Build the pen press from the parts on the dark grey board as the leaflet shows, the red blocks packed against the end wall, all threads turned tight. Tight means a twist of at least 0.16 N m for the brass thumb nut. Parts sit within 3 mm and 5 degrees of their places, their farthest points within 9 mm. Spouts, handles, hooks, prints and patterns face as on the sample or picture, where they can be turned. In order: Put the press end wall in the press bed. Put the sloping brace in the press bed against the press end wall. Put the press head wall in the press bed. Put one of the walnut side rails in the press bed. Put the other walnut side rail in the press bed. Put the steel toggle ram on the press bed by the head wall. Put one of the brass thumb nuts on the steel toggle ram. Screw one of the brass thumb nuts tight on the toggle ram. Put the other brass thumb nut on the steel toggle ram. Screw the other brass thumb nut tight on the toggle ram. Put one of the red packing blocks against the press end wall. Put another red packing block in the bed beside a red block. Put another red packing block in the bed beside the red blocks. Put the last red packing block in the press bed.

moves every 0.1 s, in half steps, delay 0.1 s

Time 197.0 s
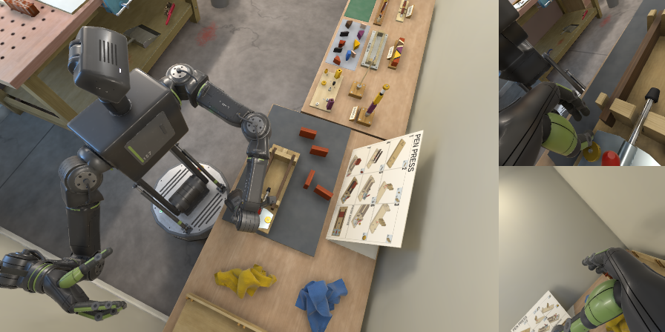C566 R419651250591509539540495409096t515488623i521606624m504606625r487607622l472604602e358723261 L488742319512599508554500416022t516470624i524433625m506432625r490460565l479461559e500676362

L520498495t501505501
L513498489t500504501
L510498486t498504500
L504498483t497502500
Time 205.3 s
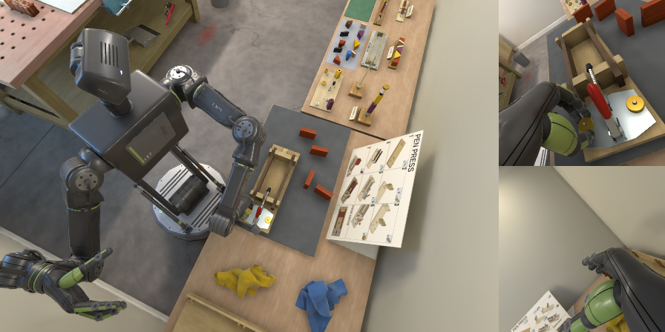C566 R419651250591509540540495409096t515488623i521606624m504606625r487607622l472604602e357723260 L491743310513599496468500405016t517469624i524438625m506439625r490460558l479461553e494670355

L501496502500500500500t499480493i498510496m500509496r499499498l500499499
Lt499482494i498509497l500499499
Lt499483494m500508496r500499499
Lt499487496i499506498m500506497
Lt500496499i500502499m500502499
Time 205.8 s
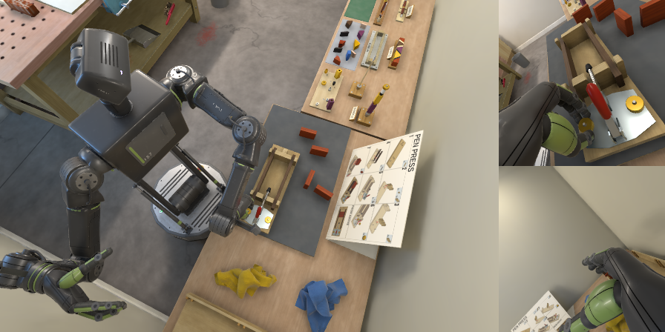C566 R419651250591509539540495408096t515488623i521606624m504606625r487607622l472604602e357723260 L491743310513599496468500405017t516470624i524437625m506438625r490458556l479459552e494670355

Lt500501500i500499500m500499500r500501500
L500496502500496500500t500503500i500497500m500497500
L500496502500486500500t500503500i500496500m500496500
Re500500502 L498496500498448500500i500497500e499542498
L498498500498408500500i500499500m500498500r500500502l500501502e497566497
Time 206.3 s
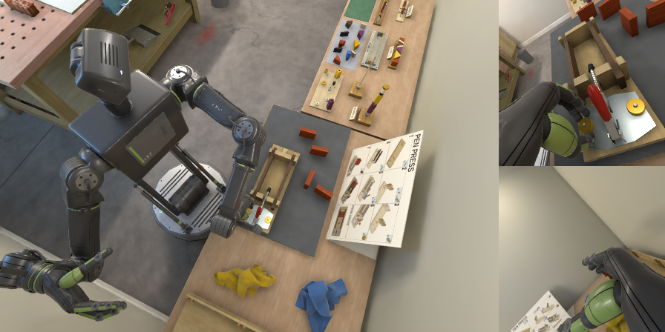C566 R419651250591509540540495409096t515488623i521606624m504606625r487607622l472604602e357723260 L491742310514599497477500403024t516473624i524434625m506434625r490459556l479459551e494670355

L501502502500390502500m500499500l500501504
L501502502500394500500m500499500r500500505l500501503e499520504
L501500504500434500500t499500500i500499500
L501498502500476500500l500500502
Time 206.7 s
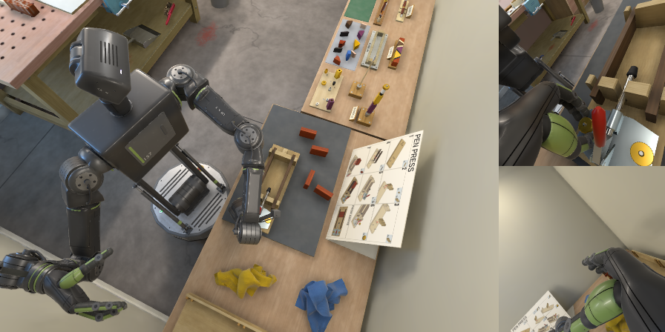C566 R420651250591509539540495408096t515488623i521606624m504606625r487607622l472604602e357723261 L491743310512599506544500410026t516474624i524433625m506433625r490459559l478460555e494680355

Lr500500502
Lr500500502
Lt500496500i500504500m500505500r500500504l501501503
Ll501501503e497490495
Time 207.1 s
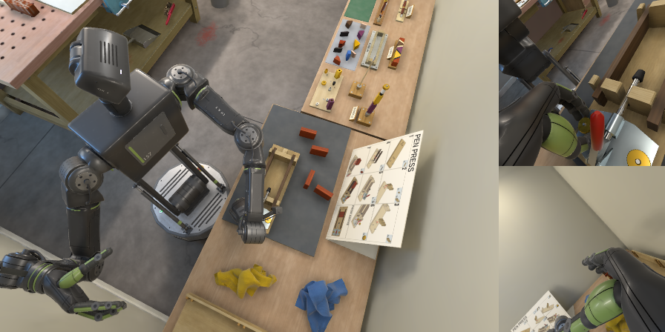C566 R419651250591509539540495408096t515488623i521606624m504606625r487607622l472604602e357723261 L491743310511599508554500416026t515474624i524432625m506432625r490459563l478460557e494681355

Lt500496500i500504500m500505500
L500498502498500500500t500501500i500499500m500501500
L497498503498506500500t501491498i499503499m500505498r500500499l500500499
L499498504500534500500t502481494i499508498m499509496r500500497l500500498
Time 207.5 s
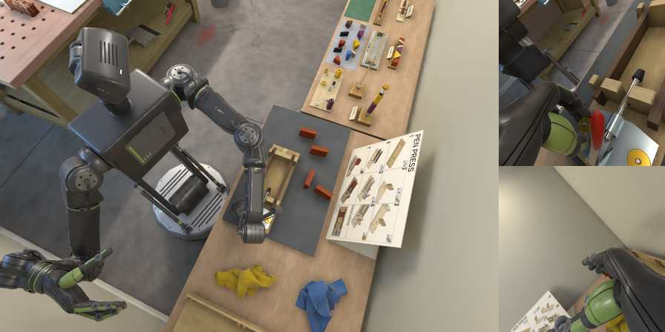C566 R419651250591509539540495408096t515488623i521606624m504606625r487607622l472604602e357723261 L491743310511599507553500415021t515472624i524435625m507436626r490459566l479461559e494679355

L499498504500562500500t502475490i498512496m499512494l501500497e494494492
L497496503500576500500t501481493i499508497m499509496r500500497e499504498
L499496504500578500500t500480493i499510497m500510496r500500497l501499497
L499496506500578500500t500478493i499512497m500511496e504464501
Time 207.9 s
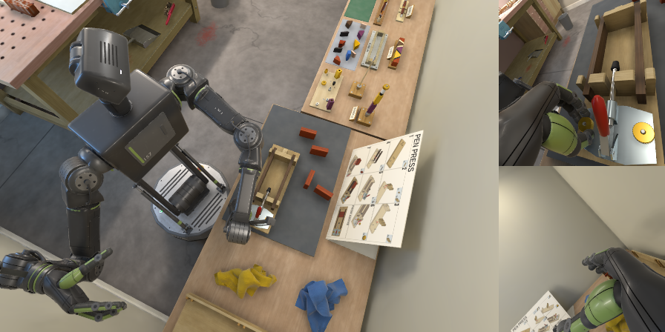C566 R419651250591509539540495408096t515488623i521606624m504606625r487607622l472604602e357723261 L491743310513599501510500401017t517469623i523436625m505438625r491459562l479461556e494679354

L499496504500574498500t499480493i499511497m500510496r499500497l500500498e497440495
L501496504500546498500i498510497m500509497r499500497l500500498
L501496502500516500500t497479492i498511496m500509496l500500498
Lt496477491m500510496r500499497l500499498
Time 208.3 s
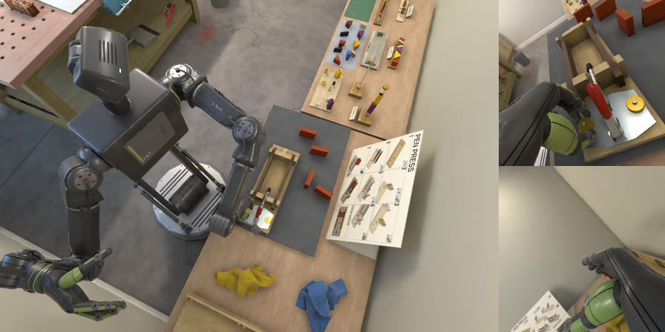C566 R419651250591509539540495408096t515488623i521606624m504606625r487607622l472604602e357723261 L491743310513599495468500405016t519469624i524437625m506439625r490460559l479460553e494670355

L500496502500500500500t496476491i498512496
Lt497482494i499509497m500508497r500499499
Lt499494498i500503499m500503499r500500501
Lt500501500i500499500m500499500r500501501l500501501
L501496502500498500500t500503500i500497500m500497500r500501501
L500496502500488500500t500503500i500497500m500496500
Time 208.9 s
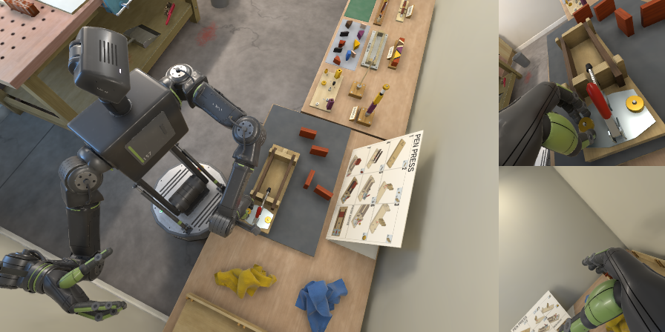C566 R419651250591509539540495408096t515488623i521606624m504606625r487607622l472604602e357723261 L491743310513599496468500405018t519470624i524436625m505438625r490459558l479460552e494670355

L498496500498448500500e497542497
L500498500498408500500i500499500e497568497
L501502502500388502500t498501500m501499500r500500502l501500502
L501500502500392502500t497501500m501499500l501501503e500518502
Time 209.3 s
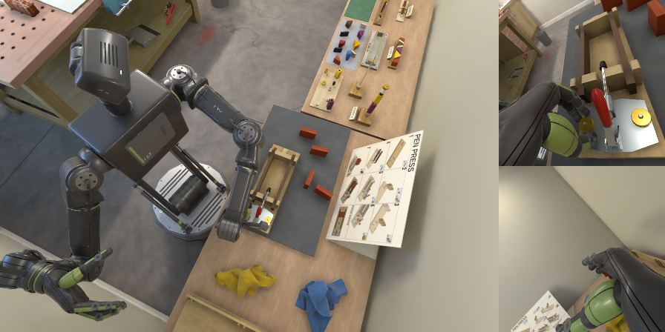C566 R419651250591509539540495408096t515488623i521606624m504606625r487607622l472604602e357723260 L491742310514599500505500400024t519473624i524433625m505434625r490460558l478461553e494678354

L501500502500434500500i500499500m501499500r500499504l500500504
L501498502499476498500t498501500r500500504l500500503
Lm500499500r500500504l500500503
hold
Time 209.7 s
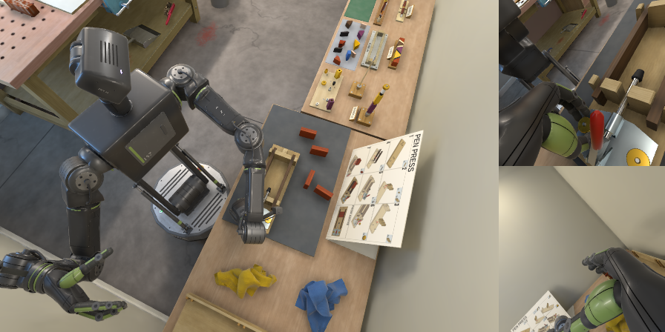C566 R420651250591509539540495408096t515488623i521606624m504606625r487607622l472604602e357723261 L492743310511599507554500416026t516474624i524433625m506433625r490459562l478461556e494680355

Lt499496500i500504500m500505500r500500502l500500502
Lm500505500
L499498504500500502500i500504500m500505500r500500501
L499498504t500496500i500504500m501500500
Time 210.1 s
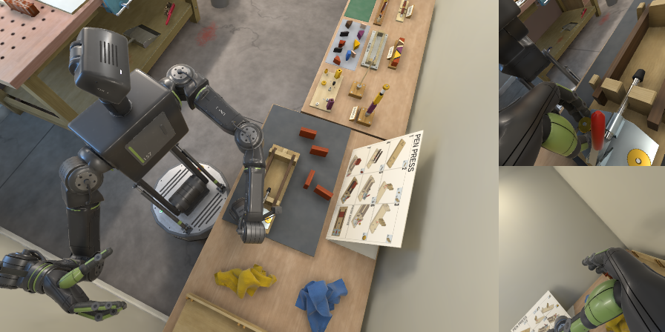C566 R419651250591509539540495408096t515488623i521606624m504606625r487607622l472604602e357723261 L491743310512599507554499416021t515471624i524435625m506436625r490460565l478461559e494680355

L500498502500506500500t501493498i499503499m500504498r500500499l501500499
L499498504500534500500t501486496i499505498m500507497r500500497l501500497
L499498504500564500500t502480493i498509497m499510496
L499498506500576500500t501480493r500500497l501500497e498494493
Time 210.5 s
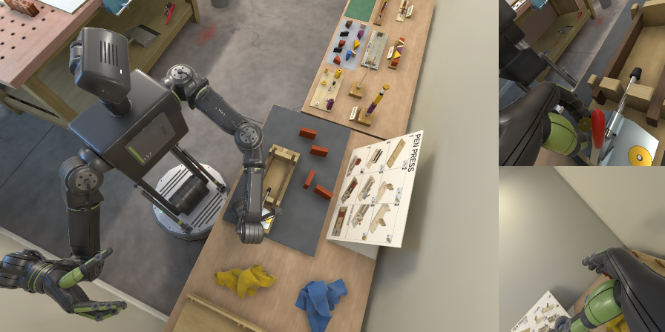C566 R419651250591509539540495408096t515488623i521606624m504606625r487607622l472604602e357723261 L491743310512599505545500411018t516470624i524437625m506437625r490460564l479461558e494680355

L499496506500578500500t499478492i498511496m500510496r500500497l501499497
L501496504500580500500t497475491i498514496m500510496e504464501
L501496504500574498500t496472489i498515495m500511496r500500497l500500498e497442495
L501496504500546498500t494472488m500511495l500500498
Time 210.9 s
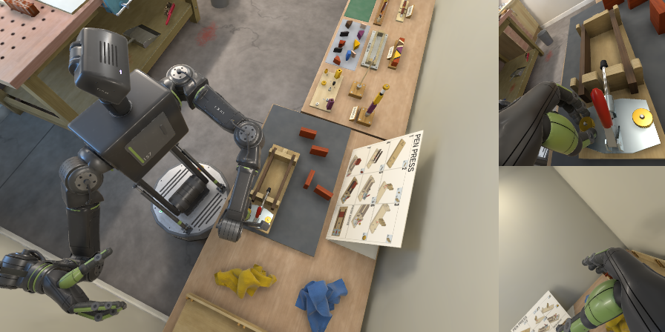C566 R419651250591509539540495409096t515488623i521606624m504606625r487607622l472604602e357723261 L491743310513599498488500401016t521469624i523436625m506439624r490460561l479460554e494676355

Lt493474489r500499497
Lt492476490i499513495m500508496l500499498
Lt491479492i499512496m500507497
Lt495485495i499509497m501505498
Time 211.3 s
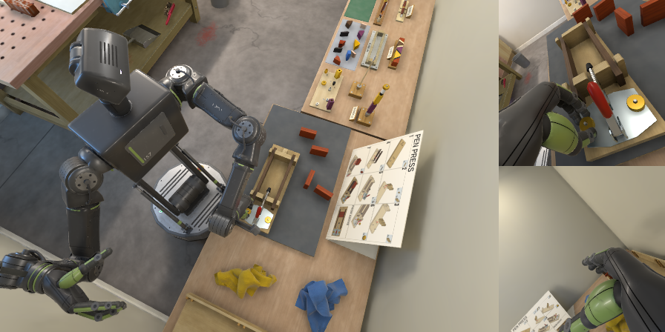C566 R419651250591509539540495408096t515488623i521606624m504606625r487607622l472604602e357723260 L490743310513599496468500405015t521468624i523437625m505440624r491459558l479460553e494671355

Lt498495498i499503499m501502499l500500501
Lt501501500i500499500m500499500r500500501l500501501
L504496501500496500500t500503500i500497500m500497500
L502496500500486500500t499503500i500496500m500496500
Re500502502 L500496500498448500500i500497500m500497500e497538495
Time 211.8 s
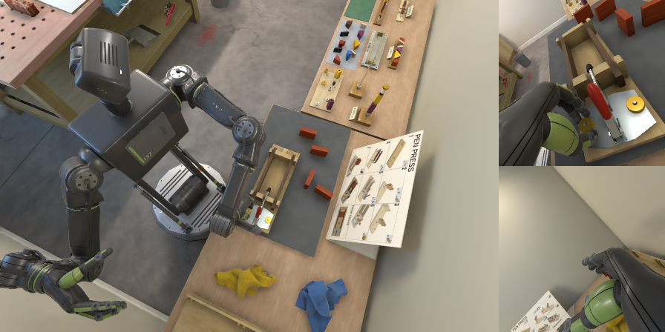C566 R419651250591509539540495409096t515488623i521606624m504606625r487607622l472604602e357723260 L491742310513599496470500405021t521472624i523434625m505438625r491459558l478460552e494671355

L500496500498408500500i500499500e497564497
L502500500500388500500t500501500i500501500
L501504502500394500500e498518500
L500502502500432500500
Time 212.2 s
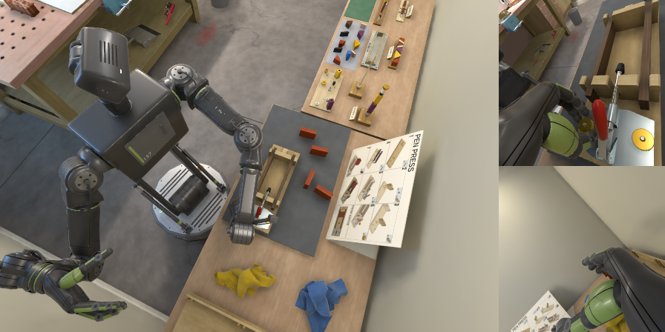C566 R420651250591509539540495408096t515488623i521606624m504606625r487607622l472604602e357723261 L491742310512599505536500407024t521473624i523433625m505435625r491459558l478460553e494680354

L500496502t498501500m500498500r500500502l501500502
L498496501498496500500t498501500
L500498502t497501500i500499500m501498500r500501504
Lt497500500r500501504l500500502
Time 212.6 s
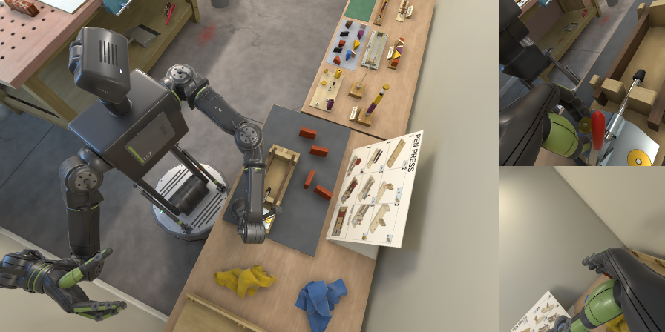C566 R419651250591509539540495408096t515488623i521606624m504606625r487607622l472604602e357723261 L491742310511599507554500416026t519474624i523433625m505433625r491459560l479461554e494680355

Lt497500500i501499500r499500504
Lr499500503l500500502
Lt498496500i500504500m500504500r500500503l500500504
Li500504500r500500502
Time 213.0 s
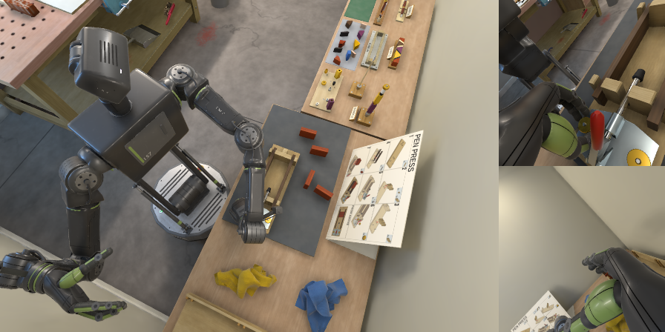C566 R419651250591509539540495408096t515488623i521606624m504606625r487607622l472604602e357723261 L491743310511599507554500416026t516474624i524432625m506433625r490460565l479461557e494680355

Li500504500m500504500
L499498504500502500500t500501500i500499500m500499500
L499498504500518500500t501490497i499505498m500504498r500500499l500500499
L499498504500550500500t502478493i498510497m500510496r500500497l500500497
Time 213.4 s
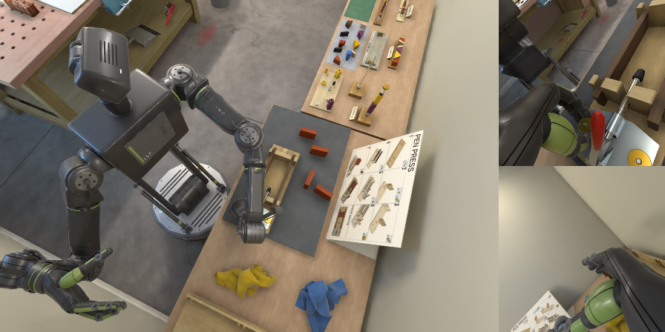C566 R419651250591509539540495408096t515488623i521606624m504606625r487607622l472604602e357723261 L491743310511599507552500415021t515472624i524435625m506436625r490460566l479461560e494680355

L499498504500572500500t503471488i498514495m499513494l501500497e495492495
L499496506500578500500t502473489r500500497
L499496506500578500500t500473489i499514495m500512495r500500497l501499498
Re500502498 L501496504500580498500t496473489l500500498e502454500
